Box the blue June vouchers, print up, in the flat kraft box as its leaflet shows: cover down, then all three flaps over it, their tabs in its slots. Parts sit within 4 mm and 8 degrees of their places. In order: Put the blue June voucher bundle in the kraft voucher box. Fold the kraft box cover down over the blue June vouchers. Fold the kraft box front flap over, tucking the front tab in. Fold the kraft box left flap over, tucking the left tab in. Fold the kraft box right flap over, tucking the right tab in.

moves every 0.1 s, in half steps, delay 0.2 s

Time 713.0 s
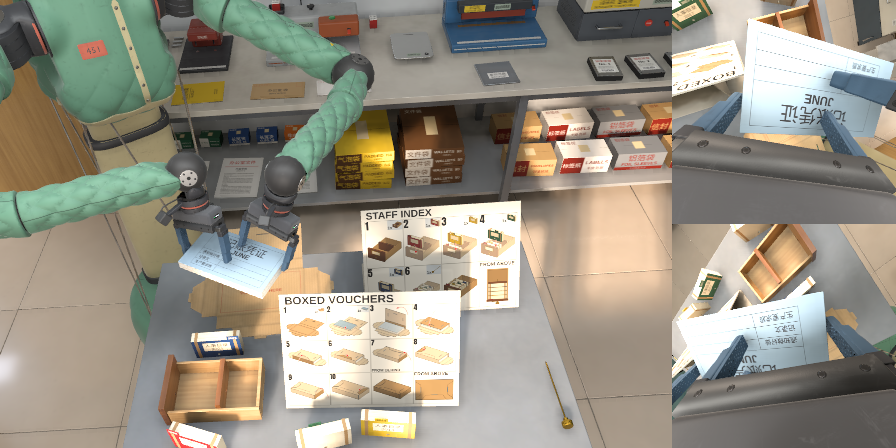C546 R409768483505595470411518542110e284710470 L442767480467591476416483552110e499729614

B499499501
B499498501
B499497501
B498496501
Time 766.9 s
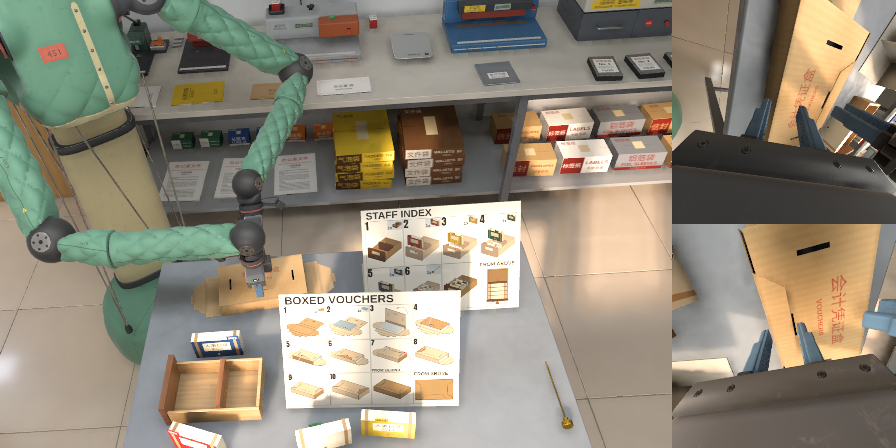C546 R429830508499600505485495599036e303774512 L427833540508584446513446417036e453770690

R455500505499468499500 L543492490509530495500
R459500506499466499500 L540496489510532493500
R459498506499466499500 L538498488511534492500
R457498508499466499500 L537498489511536492500
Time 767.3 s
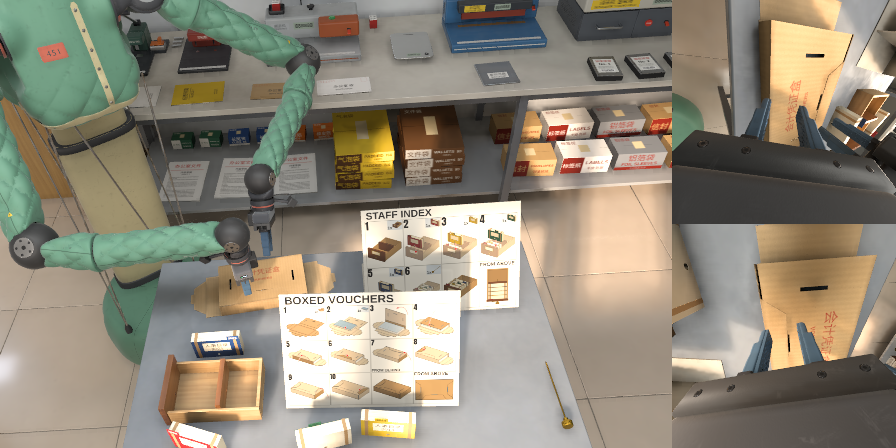C546 R419830509500600503467497594036e294775508 L435830539502587450495450414036e460762689

R455498508500464497500 L537496489510536493500e529468461
R456498506500466497500 L536498491510534493500
R459498506499466499500 L537498489511534492500
R459498506499466499500 L537498492511534492500
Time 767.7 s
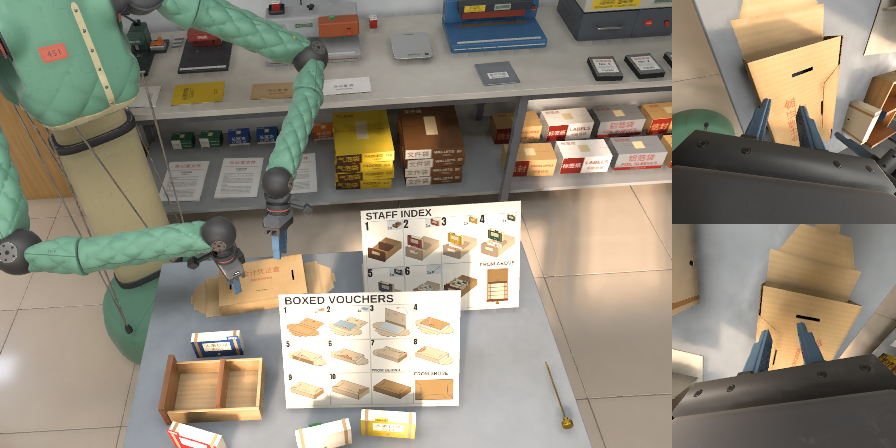C546 R411830510500600503444498583036e285774503 L444830537495590457469458415036e466754683

R459498506499466499500 L538496491509534492500
R459498506499466499500 L538498491510534493500
R459498506499466499500 L538498491510532493500
R457498508500466497500 L538498491511532492500
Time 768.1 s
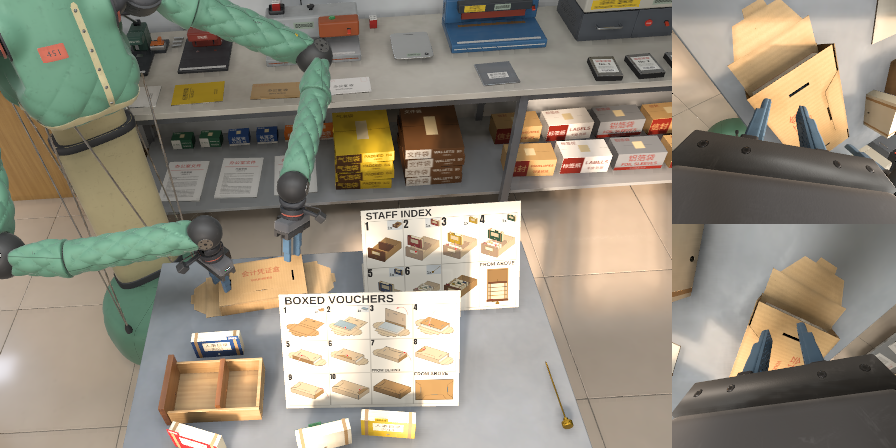C546 R402830512501600501424500566036e276773499 L452831534490594466446467423036e470750677

R457498508500466497500 L538498491510534490500
R456498506499464499500 L540496489510534490500
R459498506499466499500 L538496491510534493500
R459498506499466499500 L540496489510534493500
